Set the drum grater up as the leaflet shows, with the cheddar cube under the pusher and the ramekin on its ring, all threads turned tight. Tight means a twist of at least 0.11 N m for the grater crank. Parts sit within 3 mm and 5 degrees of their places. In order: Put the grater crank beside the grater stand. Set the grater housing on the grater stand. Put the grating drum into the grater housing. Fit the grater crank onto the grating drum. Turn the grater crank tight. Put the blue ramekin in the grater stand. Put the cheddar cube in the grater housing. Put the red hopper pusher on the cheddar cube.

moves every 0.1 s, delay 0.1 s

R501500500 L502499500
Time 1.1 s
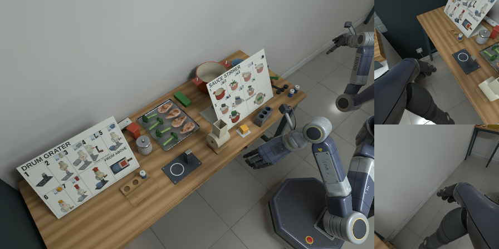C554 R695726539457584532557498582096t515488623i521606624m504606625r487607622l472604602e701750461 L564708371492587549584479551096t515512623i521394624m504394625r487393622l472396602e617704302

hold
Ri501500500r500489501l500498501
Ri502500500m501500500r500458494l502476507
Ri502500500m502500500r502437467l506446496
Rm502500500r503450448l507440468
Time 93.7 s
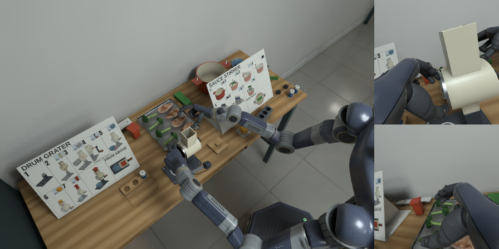C554 R496754440420548464448473581080t515499624i523594625m506594625r490540566l479539559e619772417 L488758395502578563560550437052t515486624i524420626m506420625r490460566l478461559e553754293

Re502498509 Li501500499
Re505496517
Re506494521 Lt501501500
Re505493522
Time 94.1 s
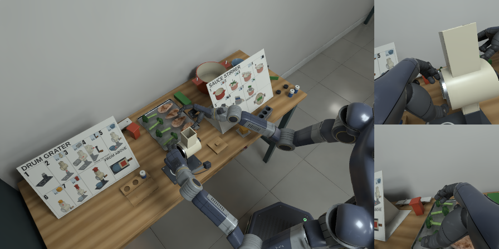C554 R496754440420548464448473581080t515499624i523594625m506594625r490540566l479539559e620771420 L488758395502578563560550437052t515486624i524420625m506420625r490460566l478461559e553754293

Re505492522
Re505491522 Lt501500501i501500501
Re505489523
Re504488523
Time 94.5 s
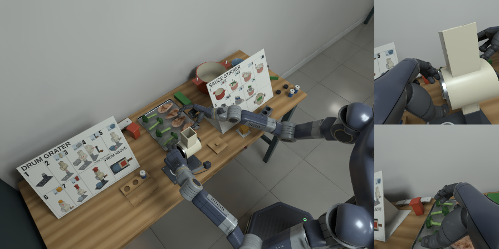C554 R496754440420548464448473581080t515499624i523594625m506594625r490540566l479539559e623768429 L488758395502578563560550437052t515487624i524420625m506420625r490460566l478461559e554754293

Re504486522
Re503485521
Re502483521
Re501485518
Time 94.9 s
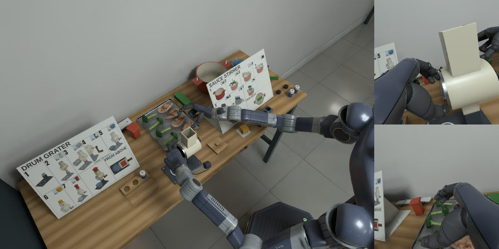C554 R496754440420548464448473581080t515499624i523594625m506594625r490540566l479539559e626763439 L488758395502578563560550437052t515487625i524420625m506420625r490460566l478461559e553754293

hold
Lt501500499
hold
hold
R502508499501500501500 Lt501500500
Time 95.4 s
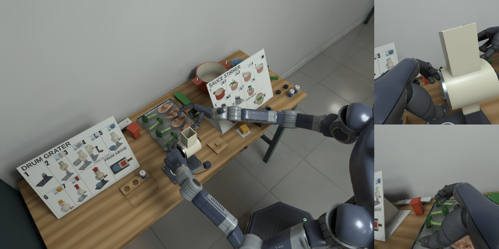C554 R496754440420548464448473581080t515499624i523594625m506594625r490540566l479539559e626760443 L488758395502578563560550437052t515487624i524420625m506420625r490460566l478461559e553754293

R504518498
R507530494501500501500 L505500503
R510538488
R516541478e516527473
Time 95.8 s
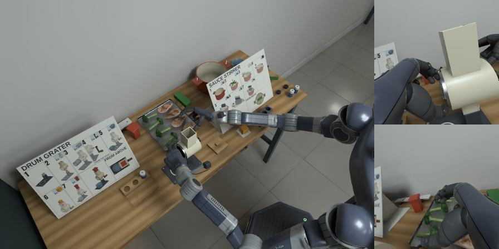C554 R497762439419548465448471580080t515499624i523594625m506594625r490540566l479539559e629765439 L488758395502578563560550437052t515487624i523420625m506420625r490460566l478461559e553754293

R523536471 L505500503
R529522465
R532505462 L506500504
R531488463 Lt501500501
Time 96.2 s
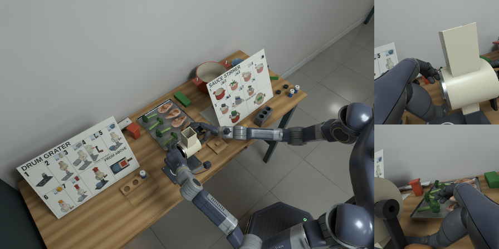C554 R506777426419548465448471580080t515499624i523594625m506594625r490540566l479539559e638777426 L488758395502578563560550437052t515487624i523420625m506420625r490460566l478461559e554754293

R528474468 Li502500500
R522462477e503500500 L505500504
R515454486
R506449497 L505500504i502500500
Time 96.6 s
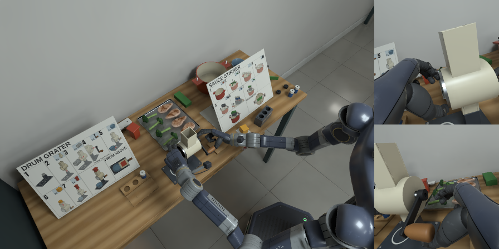C554 R517767413419548465448471580080t515499624i523594625m506594625r490540566l479539559e645782418 L488758395501578563560550437051t515486625i523420625m506420625r490460566l478461559e554754293

R498448506
R490450516t501500500e468474534 Lt502500500
R484455525e469470535
R478465534e474469530
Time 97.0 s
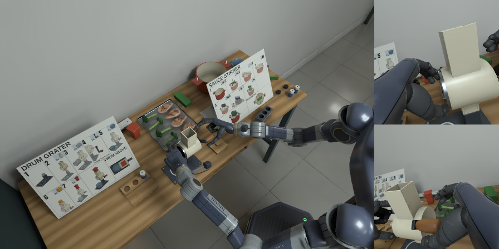C554 R516746414419548465448471580080t515499624i523594625m506594625r490540566l479539559e634774428 L488758395501578563560550437052t515486625i523420625m506420625r490460566l478461559e554754293

R474477538e479471524 Lt502500499i502500500
R473494540e486478517
R474511538e492486511
R477527533
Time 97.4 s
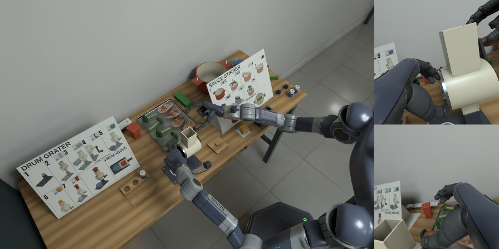C554 R505736429420548465448471580080t515499624i523594625m506594625r490540566l479539559e625762439 L488758395501578563560550437051t515486624i524420625m506420625r490460566l478461559e554754293

R482539526
R490547515 Li503500500
R498552504
R506553492
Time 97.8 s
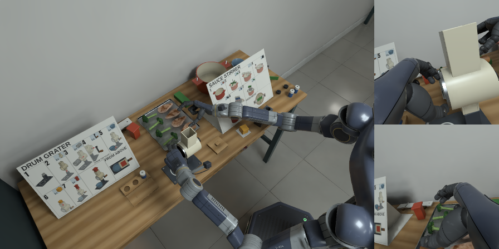C554 R496751440420548465448471580080t516499624i523594625m506594625r490540566l479539559e625762439 L488758395501578563560550437052t515486624i524420625m506420625r490460566l478461559e554754293

R513550483 Lt501500501
R521543475e520527472 Li502500501
R526534468t499500500
R530518463
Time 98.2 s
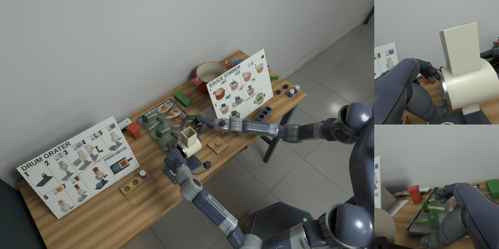C554 R500772434419548465448471580080t516499624i523594625m506594625r490540566l479539559e632774428 L488758395501578563560550437052t515486624i524420625m506420625r490460566l478461559e554754293

R532502461 Li501500500
R530484465
R527470470
R520459478 Lt501500500
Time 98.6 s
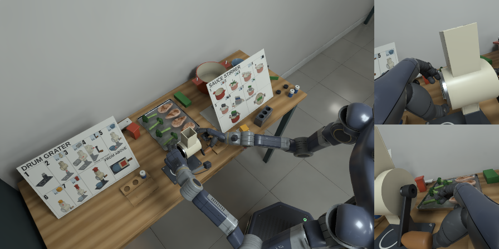C554 R513774417419548465448471580079t514500624i523594625m506594625r490540566l479539559e643783414 L488758395501578563560550437052t515486625i524420626m506420625r490460566l478461559e554754293

R513453487e490494511
R504449499t501499500
R496450510
R490456517 Lt501501500
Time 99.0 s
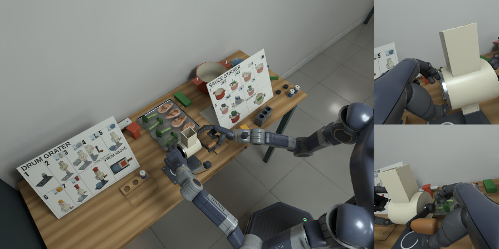C554 R518755411419548465448471580080t514499624i523594625m506594625r490540566l479539559e640781417 L488758395501578563560550437051t515486625i524420626m506420625r490460566l478461559e554754293

R488465520t501500500
R489475519
R492484516
R496491509t500501500
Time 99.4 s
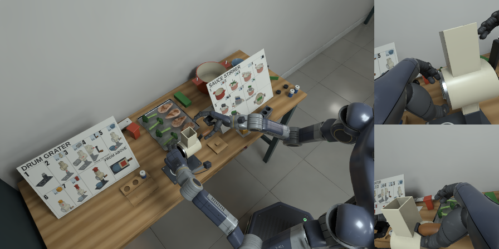C554 R513740419420548465448471580081t515499624i523594625m506594625r490540566l479539559e629773426 L488758395501578563560550437052t515487625i524420626m506420625r490460566l478461559e554754293

hold
R502499501
hold
R501499502 Lt501500499
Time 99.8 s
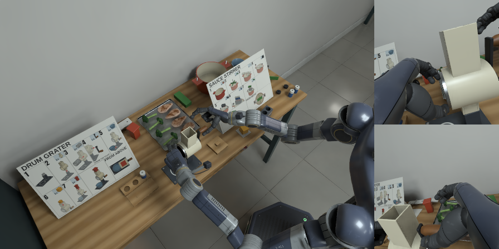C554 R511738421419548465448471580080t515499624i523594625m506594625r490540566l479539559e628771428 L488758395501578563560550437052t515487625i524420625m506420625r490460566l478461559e554754293

R496495508
R491492515e491489513
R484495525e490485516
R478502532
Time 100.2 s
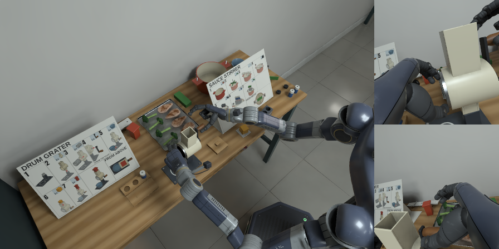C554 R508736425419548465448471580080t515499624i523594625m506594625r490540566l479539559e626769431 L488758395501578563560550437052t515486624i524420625m506420625r490460566l478461559e554754293

R476513534 Lt500500501
R478527531
R484539523
R491547513 L506500504
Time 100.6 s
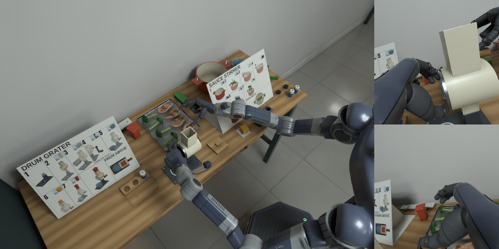C554 R497744439420548465448471580080t515499624i523594625m506594625r490540566l479539559e623764435 L488758395501578563560550437052t515487624i524420625m506420625r490460566l478461559e554754293

R500551500e510514489 Lt501500500
R508551490
R515548482
R521542474 Li502500499
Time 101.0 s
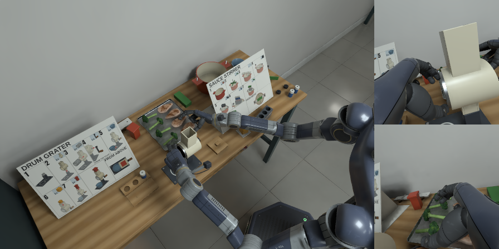C554 R497766437419548465448471580080t515500624i523594625m506594625r490540566l479539559e627770430 L488758395501578563560550438052t515486624i524420625m506420625r490460566l478461559e554754293

R527529467
R531515462 Li502500500
R532498462
R530482465
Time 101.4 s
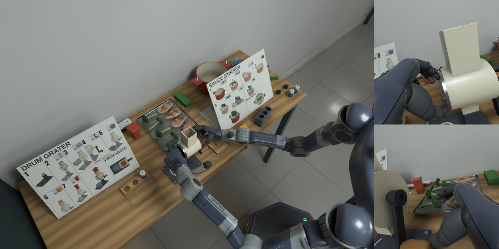C554 R509777422419548465448471580079t515500624i523594625m506594625r490540566l479539559e638781415 L488758395501578563560550437052t515486624i524420625m506420625r490460566l478461559e554754293

R525467472
R519457480t500499500 Lt502500500
R511451491e487494512
R503448500
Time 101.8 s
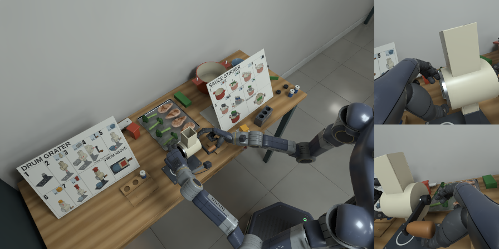C554 R518762411419548465448471580080t515499624i523594625m506594625r490540566l479539559e644784408 L488758395501578563560550437052t515486624i524420625m506420625r490460566l478461559e554754293

R495449512
R488452520 Li502500501
R481459529
R476469535
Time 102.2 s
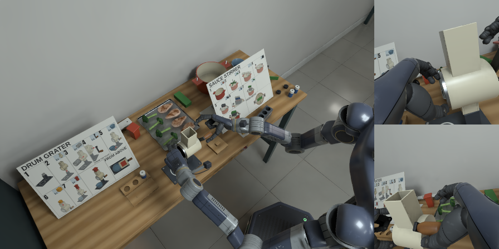C554 R514741417419548465448471580081t515498624i523594625m506594625r490540566l479539559e632778418 L488758395501578563560550437052t515486624i524420625m506420625r490460566l478461559e554754293

R475485538t501501500
R476500536e488483519
R479512531t500501500
R483519525
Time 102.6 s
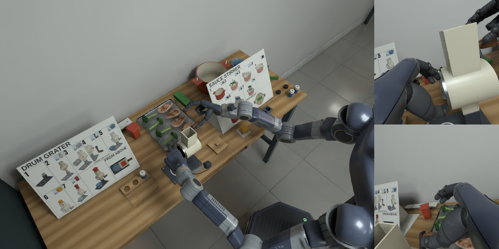C554 R503737432420548465448471580080t516499624i523594625m506594625r490540566l479539559e622768428 L488758395501578563560550437052t515486624i524420626m506420625r490460566l478461559e554754293

R487525520
R490530516 Lt501501500
R494533510t498503500 Li502500499
R498535505
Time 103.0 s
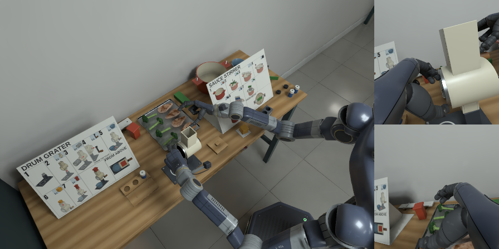C554 R496748439420548465448471580083t518496624i523594625m506594625r490540566l479539559e622767430 L488758395501578562560549437052t515487624i523420626m506420625r490460566l478461559e554754293

R502538499t493505501 Li503500499
R506536494 Lt501499500
R510534489t494500500 Li503500500
R513531485t495498499 Lt501498500
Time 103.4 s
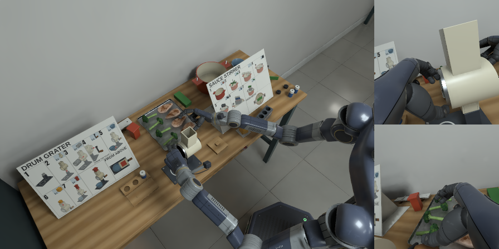C554 R497763439419548465448471580075t516505625i523594625m506594625r490540566l479539559e626772426 L488758395502578562561549437053t515488624i523420625m506420625r490460566l478461559e554754293

R515526482t496495499
R515521482t496495499 Lt501497500
R513514485t497494499 Li503501501
R510508488t498494499
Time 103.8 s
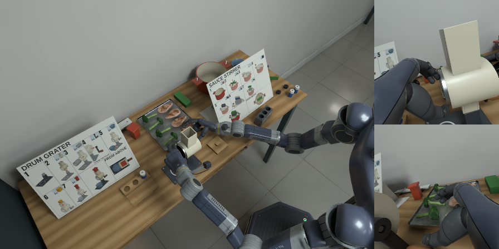C554 R502774432419548465448471580076t514503625i523594625m506594625r490540566l479539559e632778418 L488758395502578562561549437053t515487624i523419625m506420625r490460566l478461559e554754293

R507504492t498492499
R504503495t498489498 Lt501497500i504501500
R500499499t498488498 Lt501497501i504500500
R498498502t498487497
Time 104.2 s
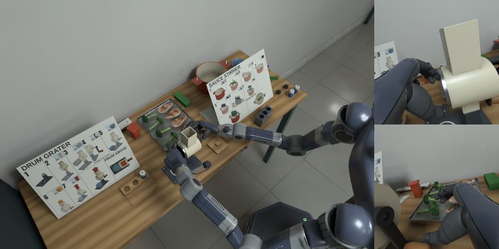C554 R503775430419548465448471581074t515505625i523594625m506594625r490540566l479539559e634779416 L488759395501578562561549437051t515486624i524420626m506420625r490460566l478461559e554754293

R499498501
Rt499491498
hold
Rt499494498 Lt501499499
L507496504t501500499
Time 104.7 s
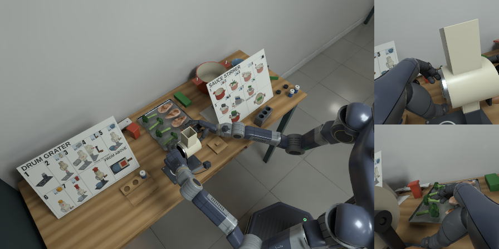C554 R502775431419548465448471580082t514497624i523594625m506594625r490540566l479539559e633779417 L488759395501578562561549437050t515485625i524420626m506420625r490460566l478461559e554754293

L506496503
Rt500495499 L505496502
L504497501i503500499
Rt500496499 L503497501t501501500
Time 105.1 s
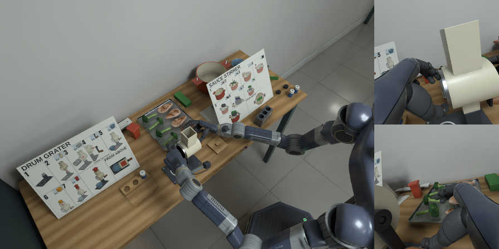C554 R502775431419548465448471580082t514497624i523594625m506594625r490540566l479539559e633779417 L487758395502578562560549437050t515485624i525420626m506420625r490460566l478461559e554754293

Rt500496499 L503497501t500501500i502500499
Rt500497499 L502498500i501500500
Rt501498499 L502498499
R504497500t501505500i500495500m500496500 L501497498i500500501
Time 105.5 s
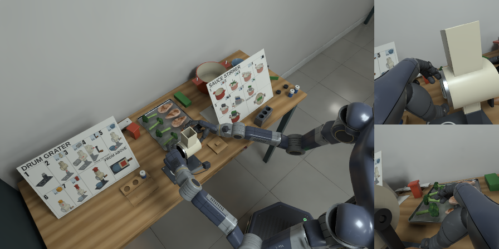C554 R502775431419548465448471580083t514496623i523594625m506594625r490540566l479539559e633779417 L487758395502578563560549437051t515486624i526420625m506420625r490460566l478461559e553754293

R512494506t501514501i500487500m500488500e508500508 L499492494
R522491513t500515501i500487500m500488500 L498486489499499499500i499500500
R530483517t500513501i500488500m500488500 L502477480499496498500
R534473516500499501500t500511500i500488500m500488500 L509470474499493496500t500504500i498496500m500496500
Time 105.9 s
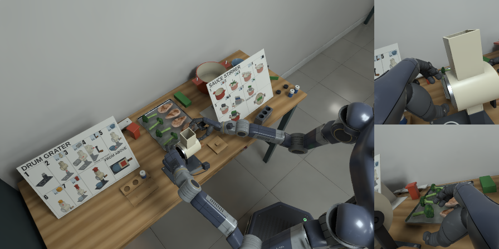C554 R509772435419548465448471580057t515510624i523581625m506583625r490540566l479539559e637779419 L487754391502578562561548437051t515486624i525420625m506420625r490460566l478461559e553753292

R533463510500498503500t500510500i500495500m500489500 L519466473498489494500t500506500i499495500m500495500
R529456504501496504500t500509500i500495500m500495500 L528467476497487492500
R527454499502495505500t500501500m500498499 L533473482497486492500i500498500e501493481
R526454498503495507500t501510498i500491499m500493498r500500498l500500498 L535481488498486492500e501495487
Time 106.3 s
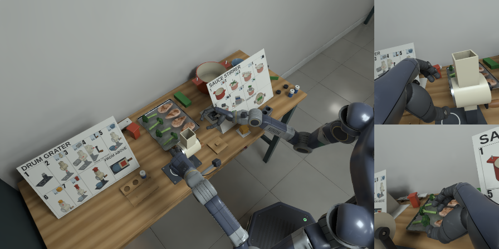C554 R522756438418544463447468578036t515521624i523572625m506571625r490540566l479539559e645780421 L495740380499580560575540447061t515491624i524415625m506415625r490460566l478461559e553751281

R526454498503495507500t500502500i500499500m500498500r500499500l500499500 L535490495499485492500
R526453500503496506500t501511498i500496499m500495499r500500499l500500499 L535498500499484492500
R526453502503497506500t500497501i500503501m500503501r500500501l500500501e502493517 L536507506499485492500
R526454503503497505500 L536513510500485492500
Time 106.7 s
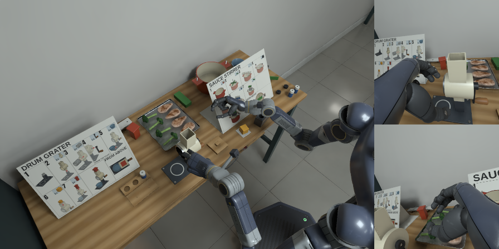C554 R533735438417538460446459573024t516529623i523567625m506567624r490540565l479539559e648780424 L510737378495581558589530466062t515492624i524415625m506415625r490460566l478461559e554751279

R527455506503498504500 L537520514501484492500
R528455508502499503500 L537525517501484492500
R529456511502500503500 L536529519500486492500e505513527
R530458514503501502500 L535532520500487493500e506512527
